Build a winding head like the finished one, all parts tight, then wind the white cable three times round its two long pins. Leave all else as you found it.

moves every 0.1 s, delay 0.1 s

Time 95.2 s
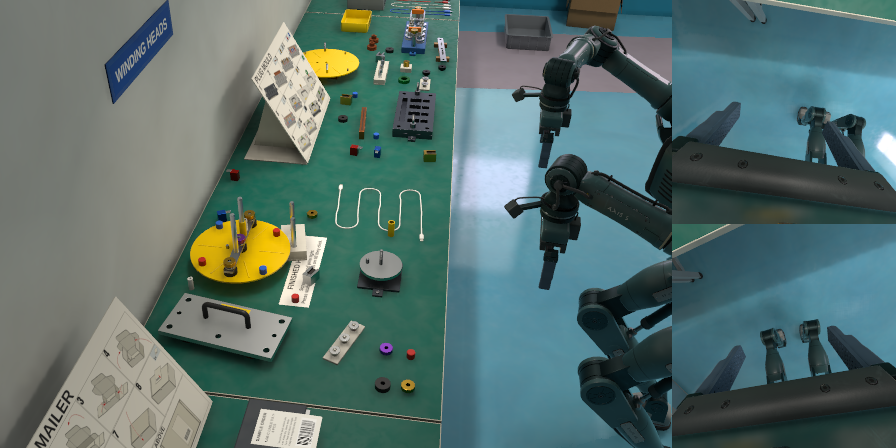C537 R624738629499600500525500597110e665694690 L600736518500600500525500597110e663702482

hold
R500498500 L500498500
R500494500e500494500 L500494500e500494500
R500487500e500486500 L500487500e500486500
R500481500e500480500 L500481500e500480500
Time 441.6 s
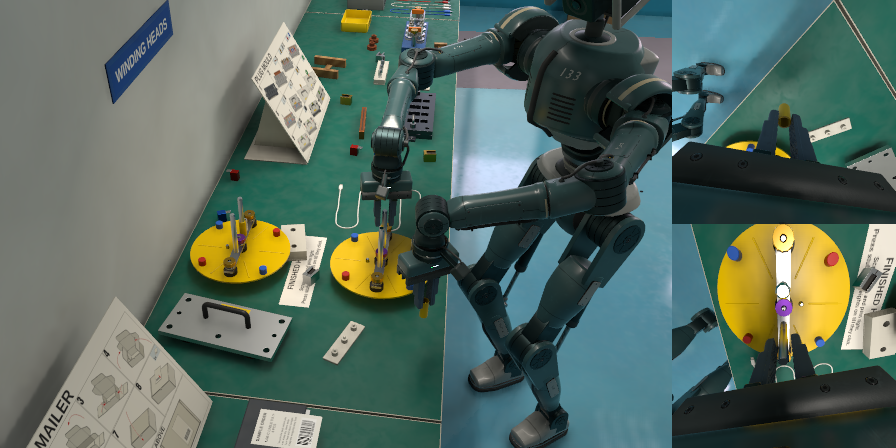C537 R523755578499600500400499494020e544691650 L541754511500600500408500460016e615684512

hold
R500500500500475500500
R500500500500451500500
R500500500500441500500
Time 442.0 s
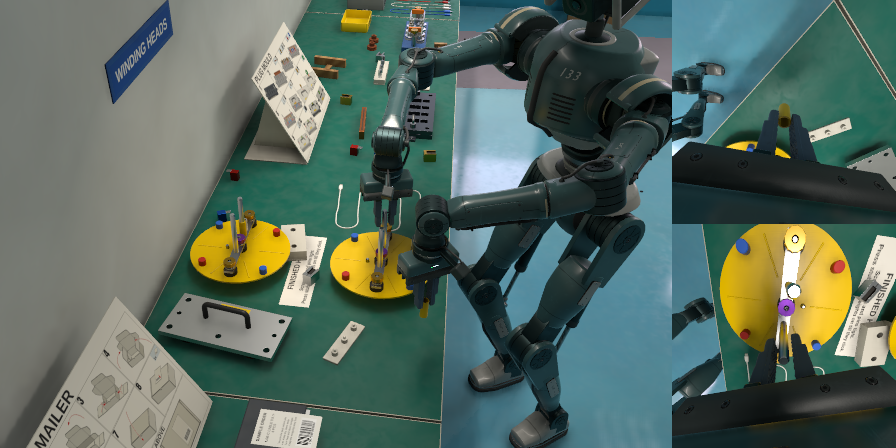C537 R523755578499600500404499471020e544691650 L541754511500600500408500460016e615684512

R500501500500440500500
R500501500500440500500
R500500500500439500500
R500500500500440500500
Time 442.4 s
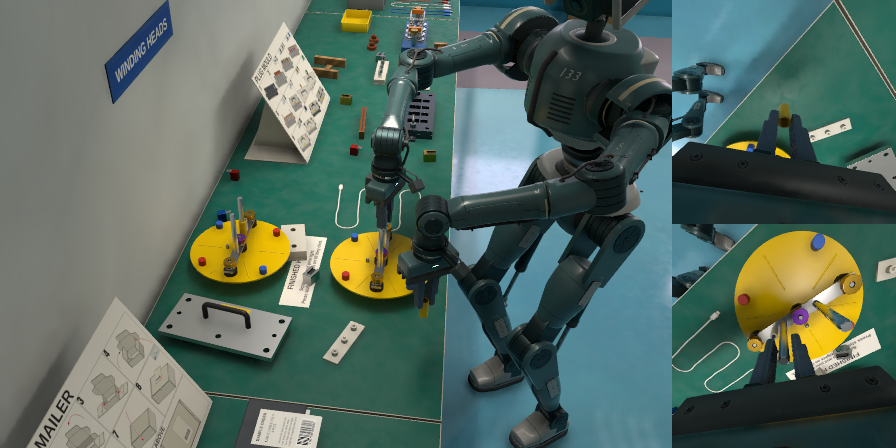C537 R523755578500600500470500405020e544692650 L541754511500600500408500460016e615684512

R500500500500440501500
R500500500500440501500
R500500500500440500500
R500500500500440500500
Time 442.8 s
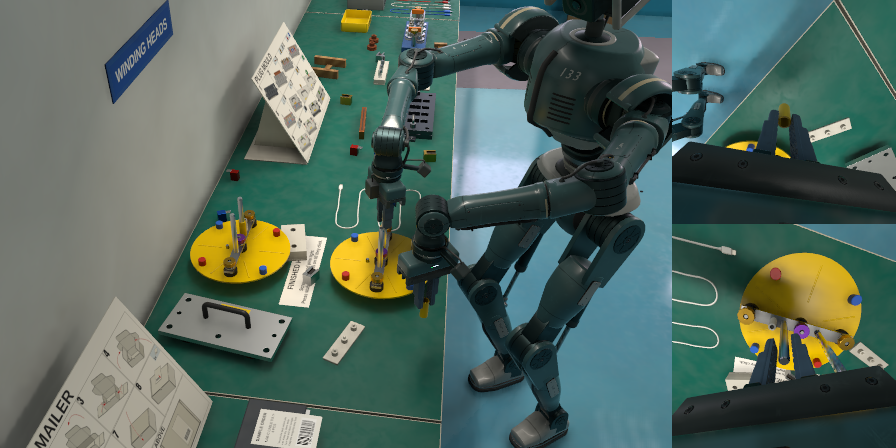C537 R523755579499600500544500410020e544692650 L541754511500600500408500460016e615684512

R500500500500438500500
R500500500500439500500
R500500500500439500500
R500500500500440501500
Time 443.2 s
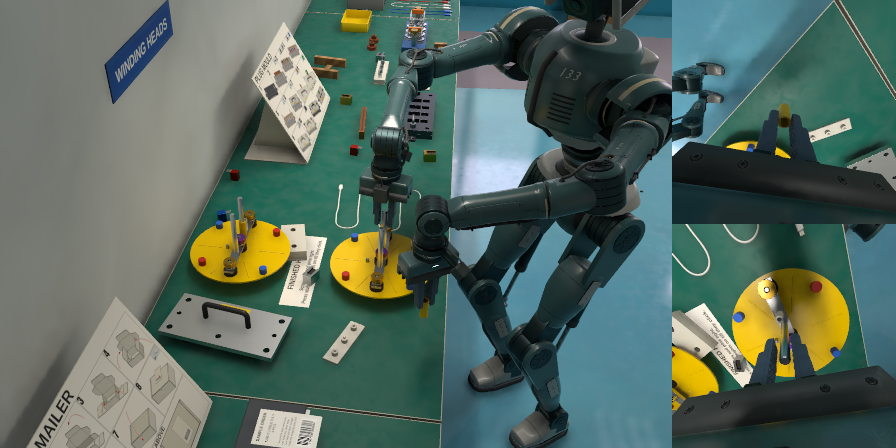C537 R523755578500600500599500487020e544692650 L541754511500600500408500460016e615684512

R500500500500440501500
R500500500500439500500
R500500500501439500500
R500500500501439500500
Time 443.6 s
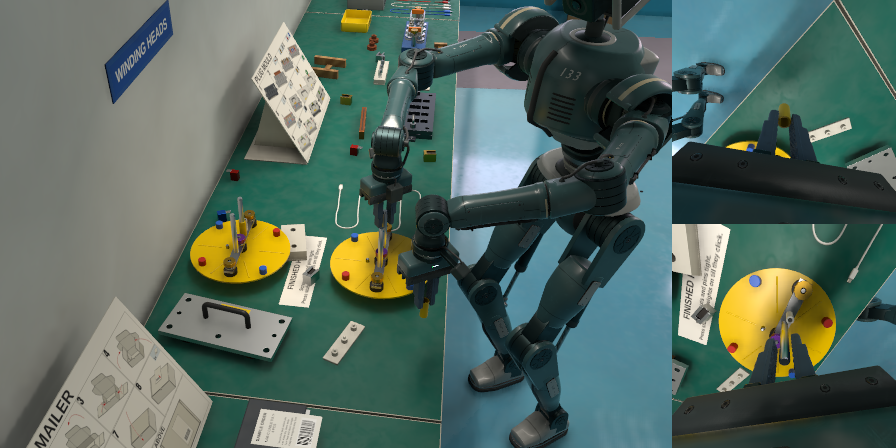C537 R523755579499600500581501559020e544692650 L541754511500600500408500460016e615684512

R500500500500439500500
R500500500500439500500
R500501500500439500500
R500501500500439500500
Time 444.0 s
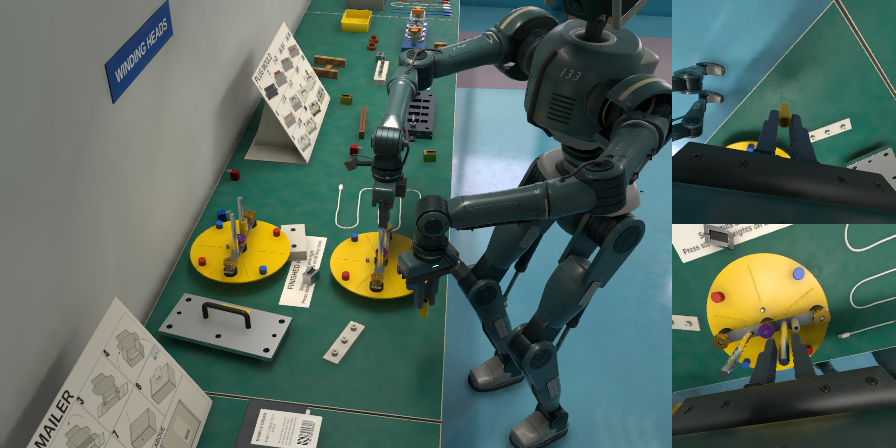C537 R523755579499600500507500600020e544692650 L541754511500600500408500460016e615684512

R500500500500439500500
R500500500500440500500
R500500500500443500480
R500500500500463500500
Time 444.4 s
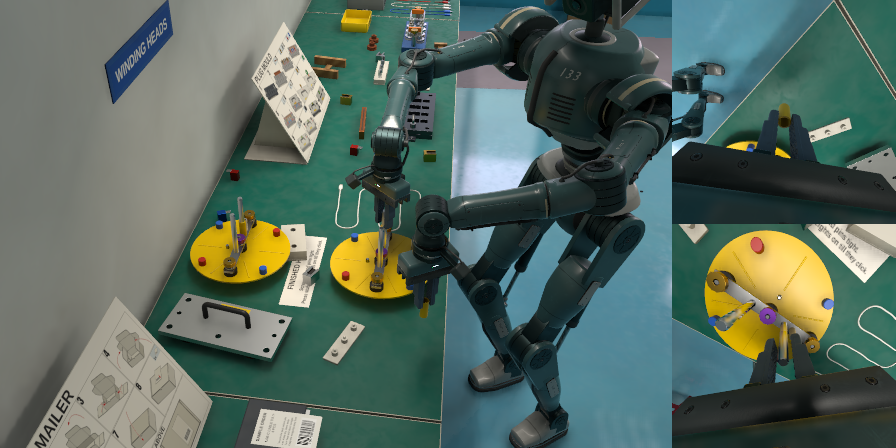C537 R523755579499600500422500563016e544692650 L541754511500600500408500460016e615684512

hold
R500500500
R500500500500504500500
R500500500500523500500
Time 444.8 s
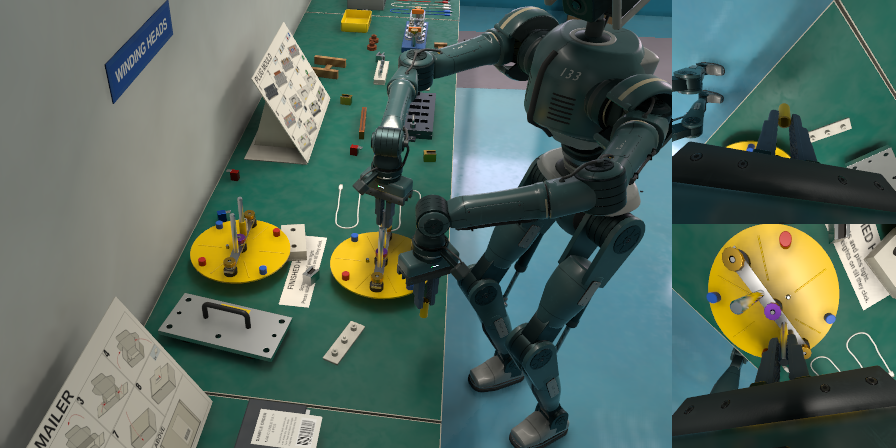C537 R523755578499600500415500553011e544692650 L541754511500600500408500460016e615684512

R500500500500544500500
R500500500500554500500
R500500500500557500500
R500500500500557500500
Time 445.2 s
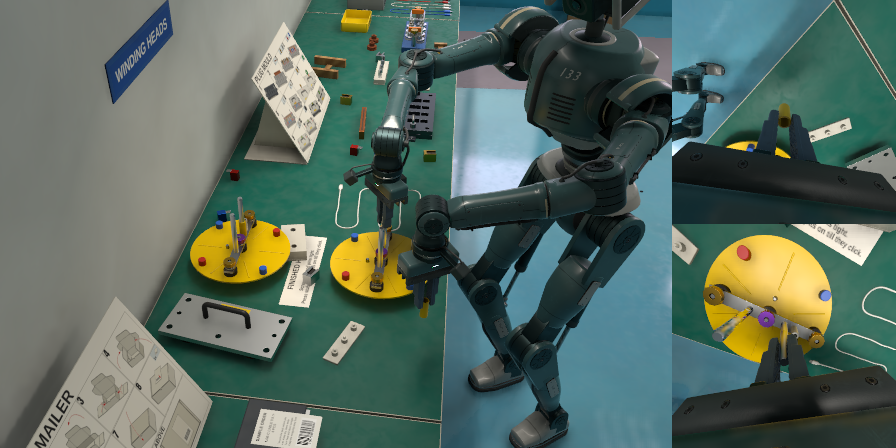C537 R523755578499600500461500592011e544692650 L541754511500600500408500460016e615684512

R500500500500557500500
R500500500500557500500
R500500500500557500500
R500500500500557500500
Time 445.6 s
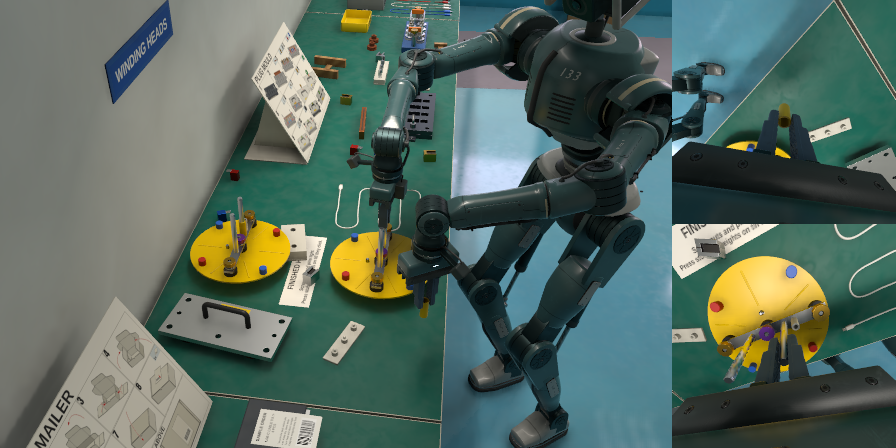C537 R523755579499600500541500591011e545692650 L541754511500600500408500460016e615684512

R500500500499557500500
R500500499499558500500
R500500499499558500500
R500500499499557500500
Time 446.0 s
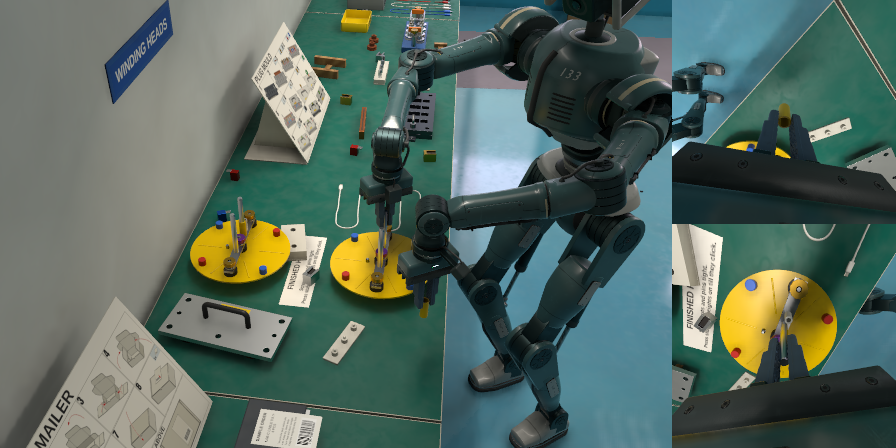C537 R523755579499600501595501531011e545692650 L541754511500600500408500460016e615684512

R500500499499557500500
R499500499499558500500
R499500499499558500500
R499500499499558500500
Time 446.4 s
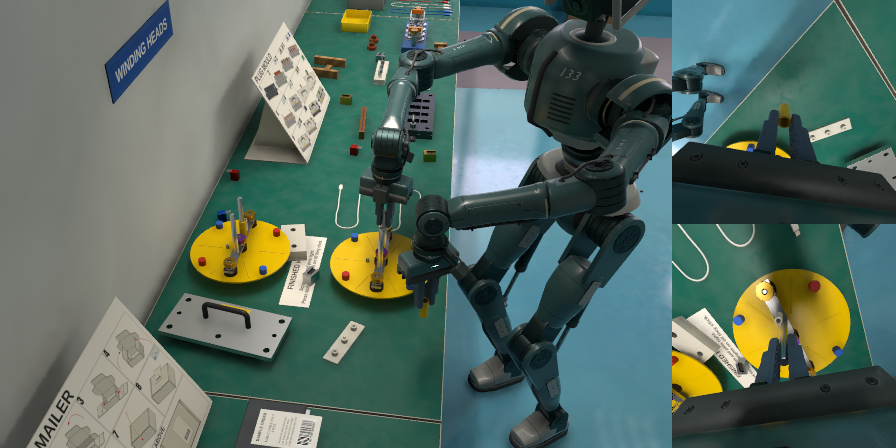C537 R523755579500600501588501452011e545692650 L541754511500600500408500460016e615684512

R499500499499557501500
R499500499499558501500
R499499499499557501500
R499499500500558501500
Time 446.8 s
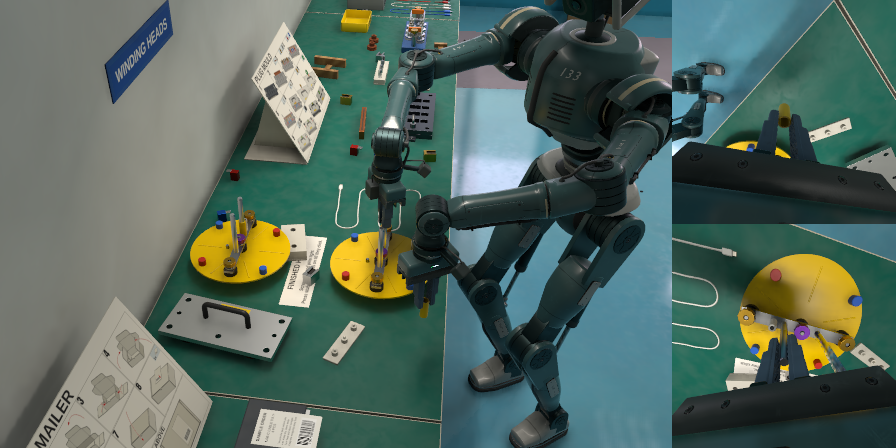C537 R524755579500600501523501403011e545693650 L541754511500600500408500460016e615684512

R499499500500557500500
R499499500500558501500e500496501
R499499500500558501500
R499499500500558500500
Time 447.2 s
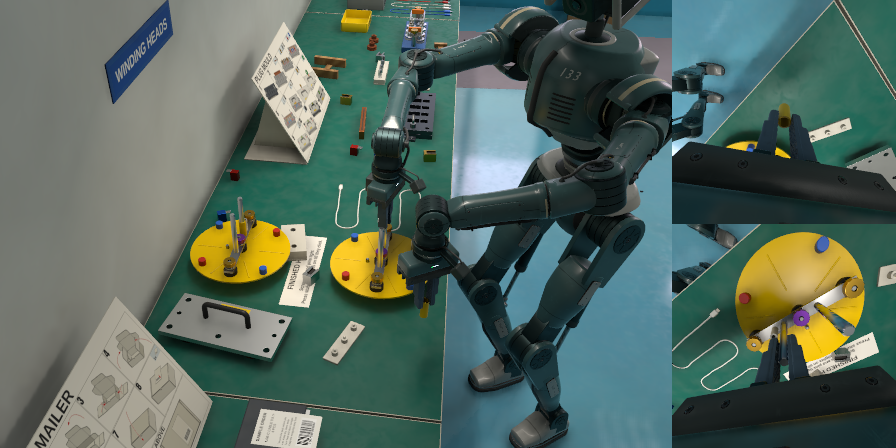C537 R524755578500600500445500416011e545692650 L541754511500600500408500460016e615684512

R499499500500554500500
R500499499500535500500
R500499499500514500500
hold
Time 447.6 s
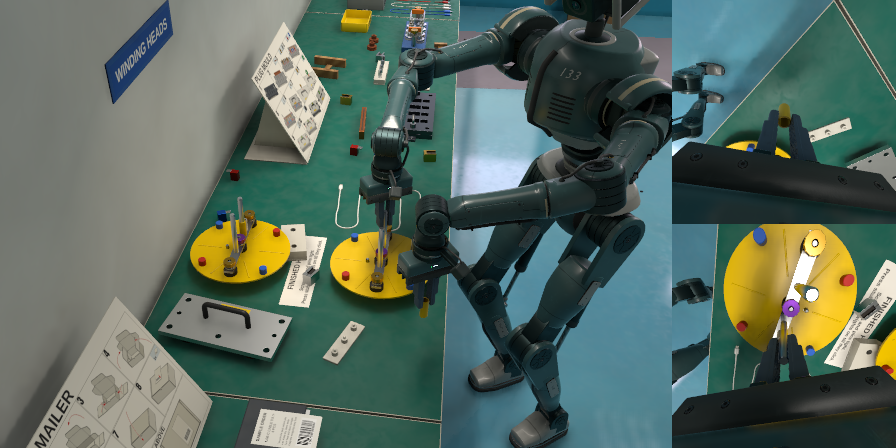C537 R523755579500600500407500463011e545692650 L541754511500600500408500460016e615684512

hold
R500499499500501501510
R500499499500501500509
R500500499500500500500
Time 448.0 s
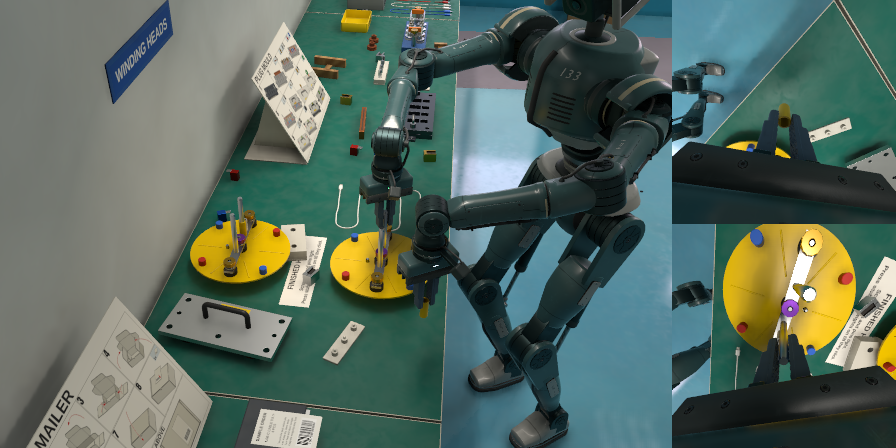C537 R523755578499600500407499464020e545692650 L541754511500600500408500460016e615684512

R500501500
R500498501
R500482501
R500465502 L500499502
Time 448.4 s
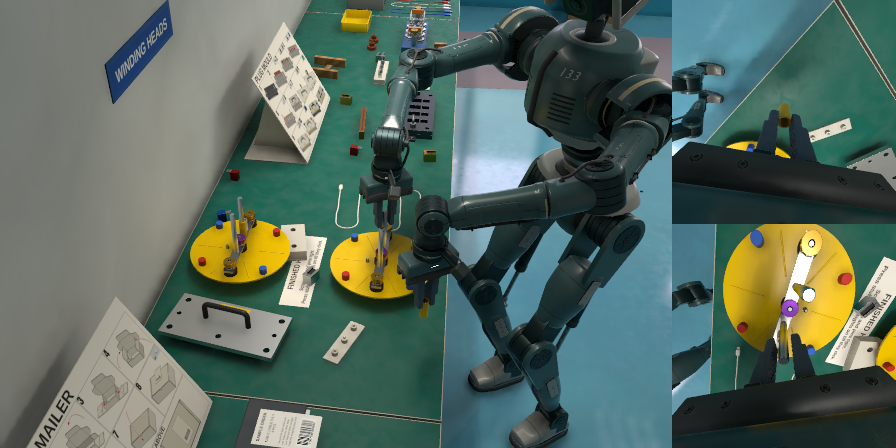C537 R523754579499600500407499464020e545692650 L541754511500600500408500460016e615684512

R496456510500502500500 L496495515500503500500
R492458522500503500500 L492490530500507500500
R485473538500505500500 L488485543500510500500
R481489549500506499500 L487483548500511500500
